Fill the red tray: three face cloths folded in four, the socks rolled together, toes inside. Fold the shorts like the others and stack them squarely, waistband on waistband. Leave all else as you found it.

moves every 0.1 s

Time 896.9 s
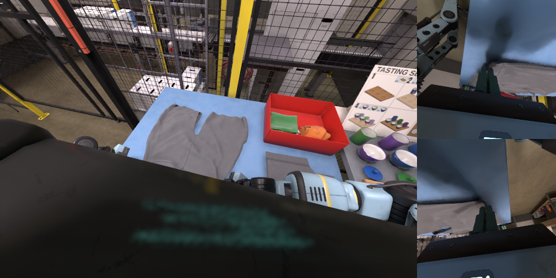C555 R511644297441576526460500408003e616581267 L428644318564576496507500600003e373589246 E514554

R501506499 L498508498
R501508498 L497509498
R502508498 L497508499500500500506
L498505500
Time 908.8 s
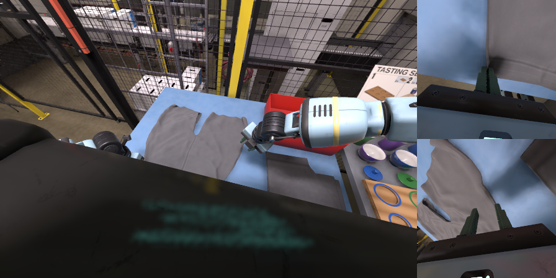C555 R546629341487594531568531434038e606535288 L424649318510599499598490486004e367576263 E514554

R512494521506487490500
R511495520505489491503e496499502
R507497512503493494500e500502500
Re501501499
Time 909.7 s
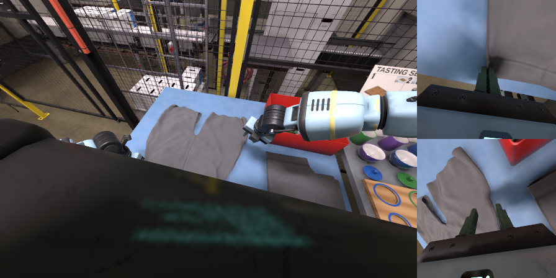C555 R550627349494593536582526448041e605534289 L424650318510599499598490486004e367576263 E514554

R500499500501500500500 L500499500
R500498500e503500501 Le499500501
Re505502503 Le497500502
R500500500e507504504 L500500500e496498504
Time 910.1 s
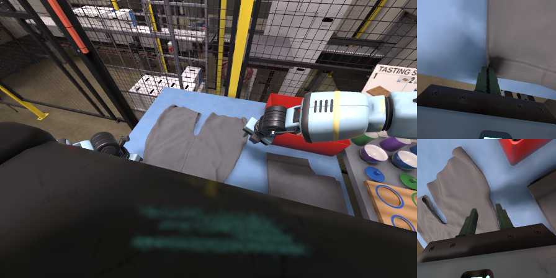C555 R550625346493593537582526449041e605533287 L423648315510599499598490486004e366574261 E514554

Re508504504 Le495496506
Re508505504 L500498501e495496506
Re508507504 Le494497506
Re508506503 Le495497506
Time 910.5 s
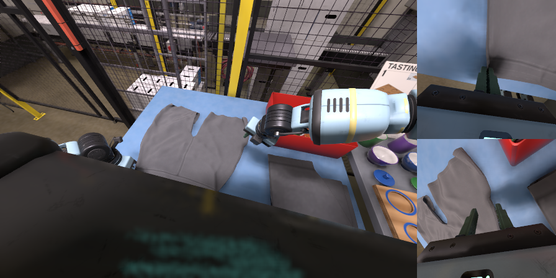C555 R548618340493593537582526449041e607528282 L422641309510599499598490486004e362566257 E514554

Re508508503 Le496501504
Re508509502 Le497507500
Re508510502 L499500500e498514496
Re507509501 Le499518494
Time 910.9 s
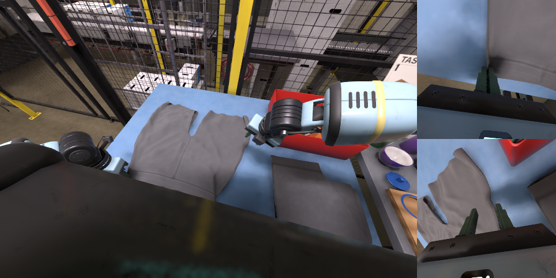C555 R546608334493593537582526449041e609523277 L420631303510599499598490486004e359560251 E514554

R500500499e506510501 Le500520494
R500499500e505508500 Le501518495
Re504508500 Le501517497
R500501500e503508500 L500501500e500515498
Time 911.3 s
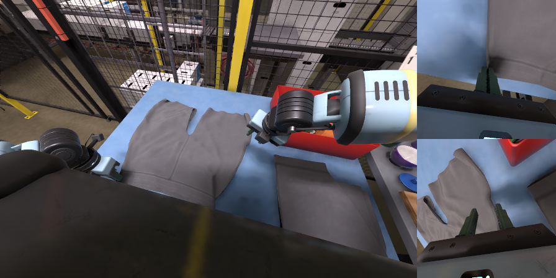C555 R545600330493593537582527449041e610518273 L419623299511599499598489486004e359559245 E514554

Re503508500 Le500513498
Le501510499
hold
R500502500e501504501 L499502499e501504500
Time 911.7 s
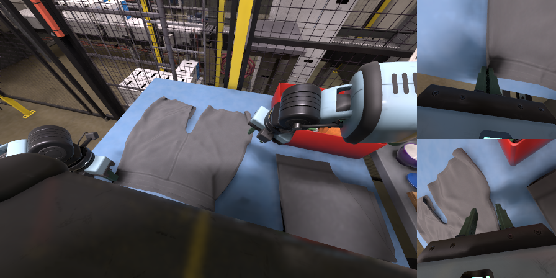C555 R545596328493592537582527449041e611517272 L419619297510599499598490486004e358560243 E514554

Le500503499
L500501500
hold
hold
hold
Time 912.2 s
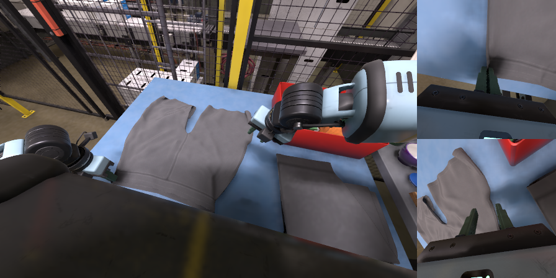C555 R545595328493593537582526449041e611517271 L419618297510599499598490486004e358560243 E514554

hold
R501504510500497499500
R502507521500495497497
R502509525500494496500
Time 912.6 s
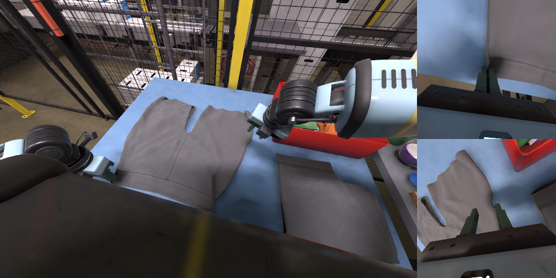C555 R545597333494593537585524453038e609518273 L419618297510599499598490486004e358560243 E514554

R502508525500494496500
R503508524501495497500
R503508524501495497500e488505509
R503508524501494496500
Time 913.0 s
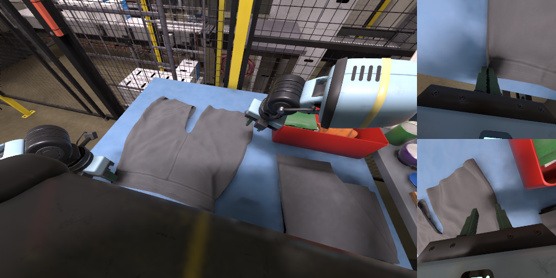C555 R547601344496593537590519460038e604521277 L419618297510599499598490486004e358560243 E514554

R502507524501494497497
R502508524501494497497
R503508524501494496500
R502508524500495496500
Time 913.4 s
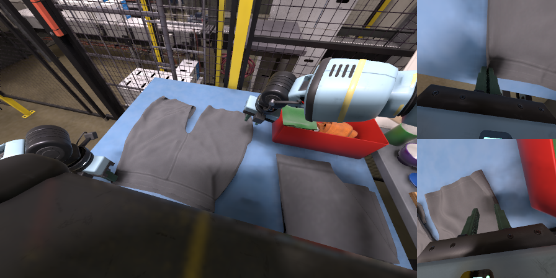C555 R548604355498593537594514469035e599526281 L419618297510599499598490486004e358560243 E514554

R502507524501495497500
R503508524501494497500
R503508524501494496500
R503508524501495496500
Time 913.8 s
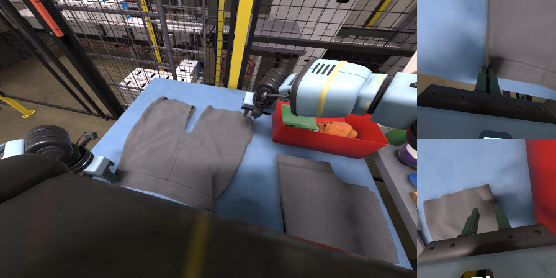C555 R549608366500593538597510477035e592531285 L419618297510599499598490486004e358560243 E514554

R502508524501495497497
R503507524501494497500
R502508522501495497500
R501513514501497498500
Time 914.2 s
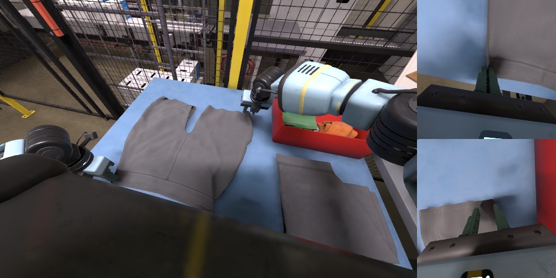C555 R550612375501592538599505485032e584538288 L419618297510599499598490486004e358560243 E514554

R500518505
R501520500500500499500
R500518499
R500511500
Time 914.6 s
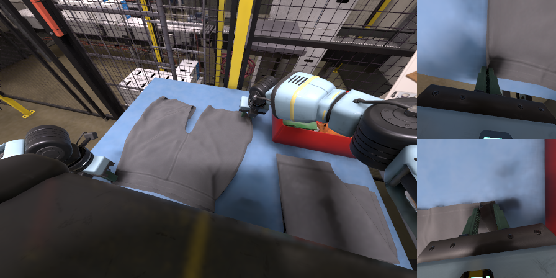C555 R550619376501592538599504486031e581543289 L419618297510599499598490486004e358560243 E514554

R500504500500500500494
R500503500
R499503500500500501490 L500500500
R499503500500500501490
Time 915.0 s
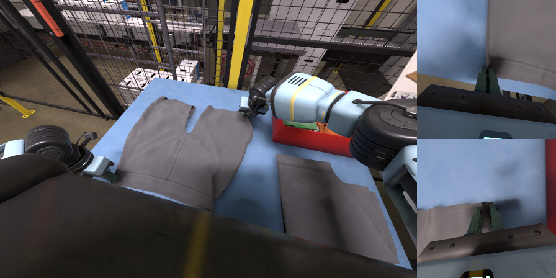C555 R550619376501592539599505486016e581544289 L419618297510599499598489486004e358560243 E514554

hold
R499503500500500500503
R499503500500500500495
R499503499499500500491
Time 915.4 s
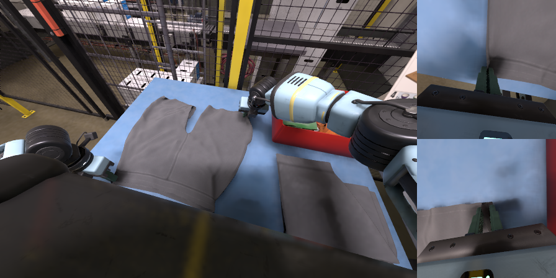C555 R550619376501592539599505486011e581544289 L419618297510599499598489486004e358560243 E514554

R499503499499500500492
R498502500
R498502500
R498503500500500500495
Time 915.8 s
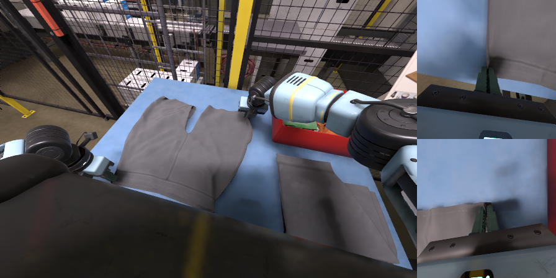C555 R549619376501592539599504486003e580544289 L419618297510599499598489486004e358560243 E514554

hold
hold
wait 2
R503498499500501498500
R506493498501501496500
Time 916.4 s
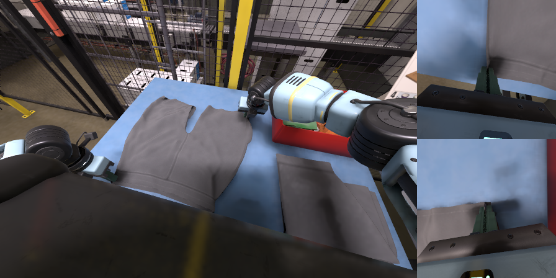C555 R550619376503592539599503485003e580543289 L419618297510599499598490486004e358560243 E514554

R509489499502501494500
R509488499501502494500
R508493499500502494500
R507498499499502494500
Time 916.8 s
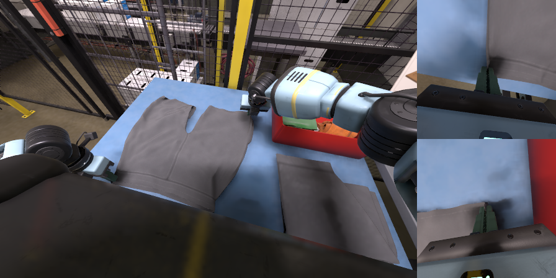C555 R553615375512591540598495483003e581539289 L419618297510599499598489486004e358560243 E514554

R508502499499502495500
R508502499499502495500
R508502499499502494500
R507502500499502494500
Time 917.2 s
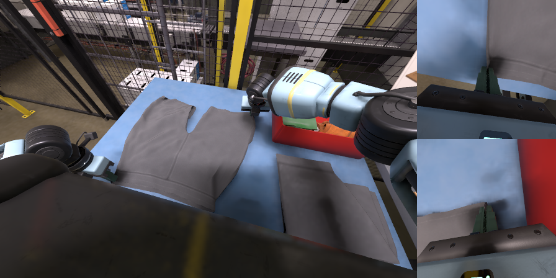C555 R556615375520590538597487480003e578539289 L419618297510599499598490486004e358560243 E514554

R508502499498502494500
R508502499498502495500
R508502499499503495500
R507502499499502495500
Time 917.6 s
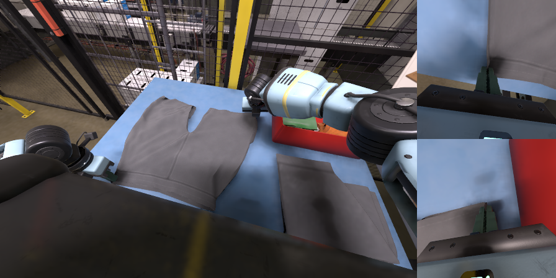C555 R560616374528589535595479477003e576540290 L419618297511599499598489486004e358560243 E514554

R504501500499501496500
hold
hold
hold
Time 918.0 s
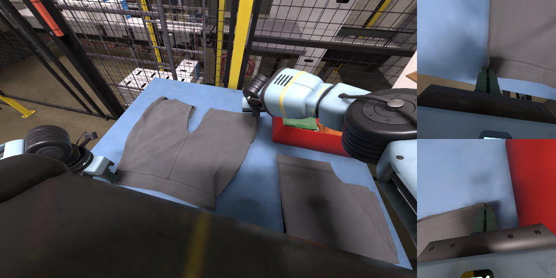C555 R561616374531589534594475477003e574541290 L419618297511599499598489486004e358560243 E514554

R500503500
R500505500
R499506500
R498505500500500500510
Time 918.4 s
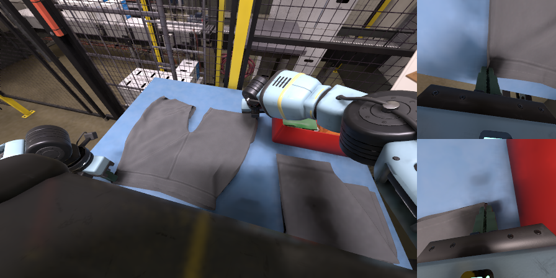C555 R560618374531589534594475477003e574541290 L419618297511599499598489486004e358560243 E514554

R498504500500500500508
R499502501500500500514
hold
R498500500500500500514 L500500500499500500500
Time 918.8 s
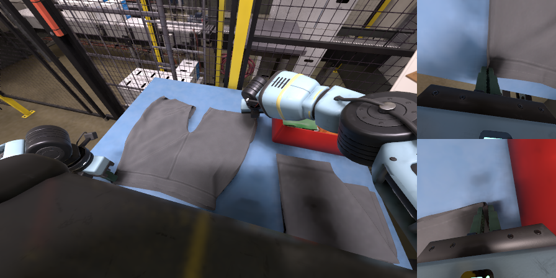C555 R560618374532589534594475477011e573542290 L419618297511599499598489486004e358560243 E514554

R496493499501499502500 L500500500495500501500
R494485498503499503517e510482499 L500499500492500502500
R494480498503499503500 L500498500491500502500
R491480497502499504504 L499499499491501502500
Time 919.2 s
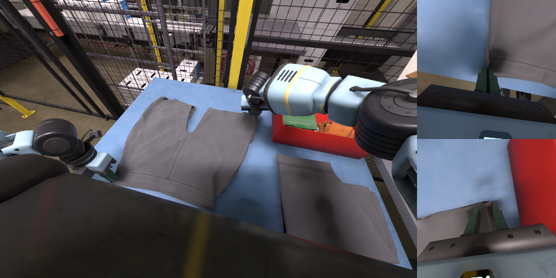C555 R557612374527588538595480477029e576536290 L418618297508599487599490487004e358555250 E514554

R481483499502499505500 L500499500492501501500
R470486501503498505500 L500500500494500500500
R463488501503498505500 L500500500496500500500
R464487501503498505503 L500500500496500500500
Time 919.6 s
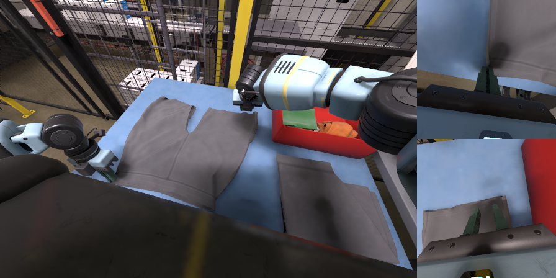C555 R544605374520589542597489479032e575532290 L419618297507597479599490487004e358550257 E514554

R465488501503498505500 L500500500496500501500
R465489501503498505500 L500500500496500501500
R464488501503498505500 L500499500495500500500
R464487501502498505500 L500499500495500500500
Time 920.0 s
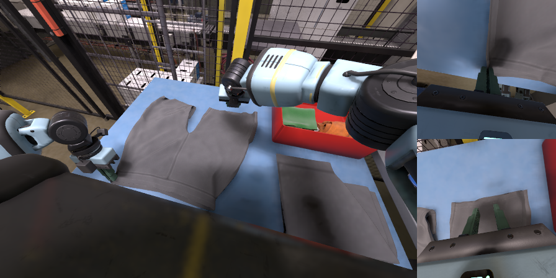C555 R529600374512588547598497482032e569530291 L418617297507596472599490488004e359545262 E514554

R464487501502498506500 L500500500496501500500
R468488501503498505503 L500500500496501500500
R480493501502499503500
hold
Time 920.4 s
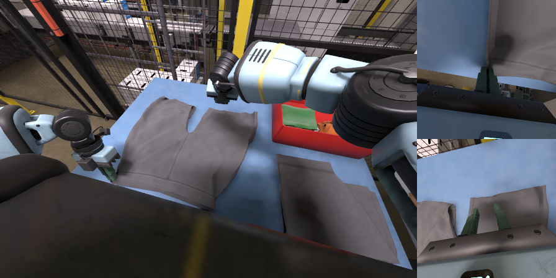C555 R517596375505587549599503484035e563529291 L419617297506594468599489488004e360541266 E514554

hold
hold
hold
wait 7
L500499500
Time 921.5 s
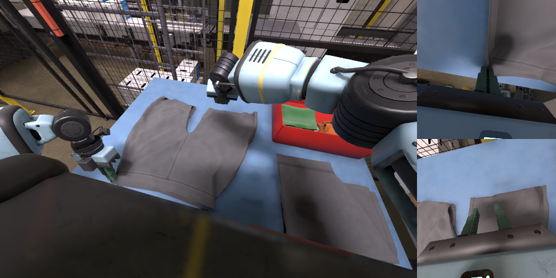C555 R518596375505587549599503484035e563529291 L419617297506594468599489488004e360541266 E514554

hold
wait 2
L500499500
hold
hold
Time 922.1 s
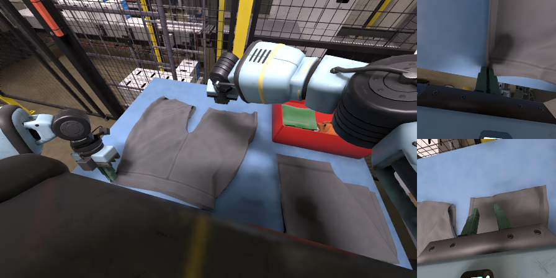C555 R518596375505587549599503484035e563529291 L419617297506595468599489488004e360541266 E514554

L500499500
hold
L500499500
L500499500
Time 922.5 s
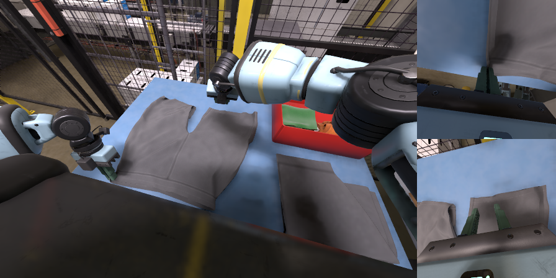C555 R518596375505587549599503484035e563529291 L419616297506595468599489488004e360541266 E514554

L501499500
L501499500
L500499500
hold
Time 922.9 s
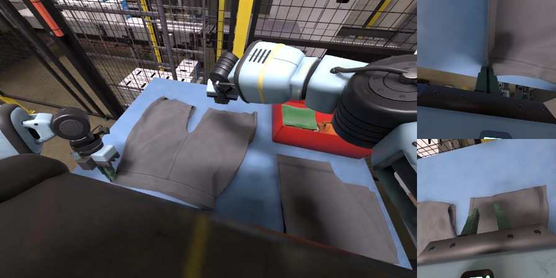C555 R518596375505587549599503484035e563529291 L419616297506594468599489488004e360541266 E514554

L500499500
L500498500
hold
L500499500
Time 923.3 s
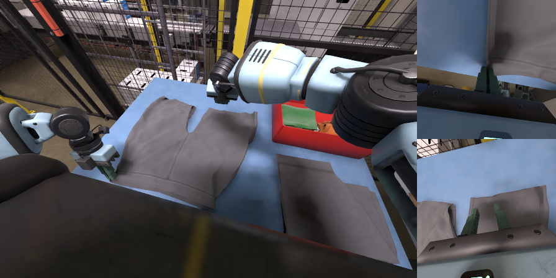C555 R518596375505587549599503484035e563529291 L419616297506594468599489488004e360541266 E514554

L500499500
L500499500
L500499500500501500500
L500499500
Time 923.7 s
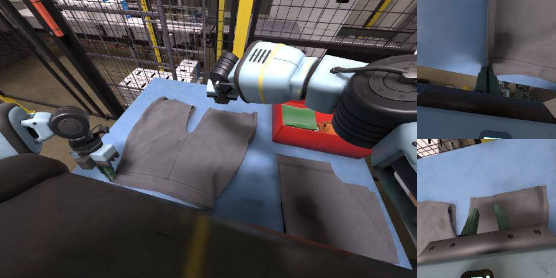C555 R518596375505587549599503484035e563529291 L419615297506594468599489487004e360541266 E514554

L500499500
L500499500
L500499500
L500499500
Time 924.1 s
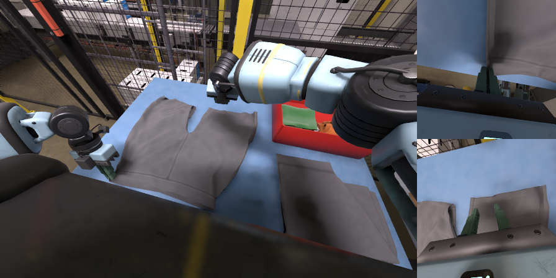C555 R518596375505587549599503484035e563529291 L419615297506594468599489487004e360541266 E514554

L500499500
L500499500
hold
L500499500
hold
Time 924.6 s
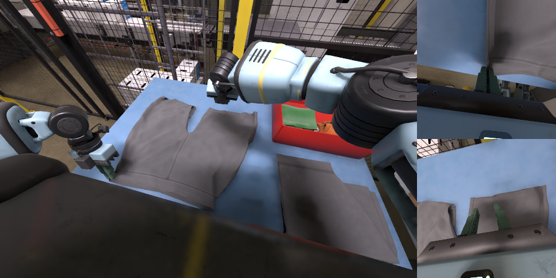C555 R518596375505587549599503484035e563529291 L419614297506595468599489487004e360541266 E514554

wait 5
L501499500
hold
L500500500
hold
hold
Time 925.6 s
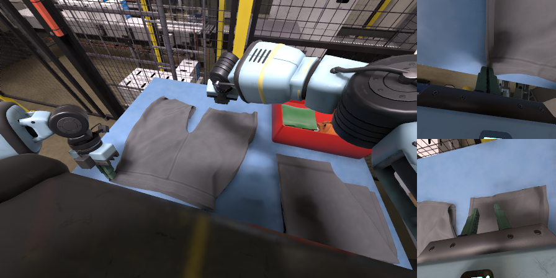C555 R518596375505587549599503484035e563529291 L419614297506595468599489487004e360541266 E514554

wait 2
Le500497501
L499500499
L498500499e500498499
hold
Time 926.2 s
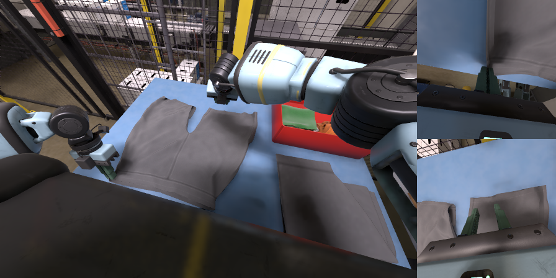C555 R518597375505587549599503484035e563530291 L419615297506594468599489487004e360541266 E514554

hold
hold
hold
L501500499
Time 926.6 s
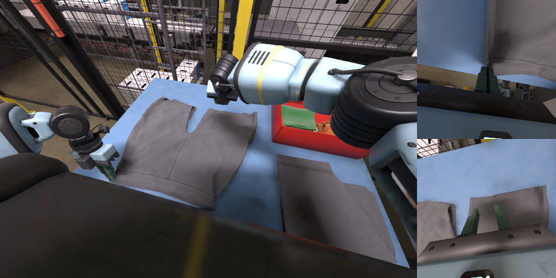C555 R518597375505587549599503484035e563530291 L419615297506595468599489487004e360541266 E514554

L502500499 B500501500
L502500499 B500503500
L503500499 B500504500
L504500499 B500504500
